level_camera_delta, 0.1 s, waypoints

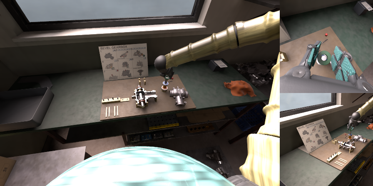R 213 551 671, 38 77 52, 81 0 -59, 43. Base. Head -2 49. Camera 736, 0 75 66, 100 0 0

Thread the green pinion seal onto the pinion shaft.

R499507500499499500488 B500500500 E504500
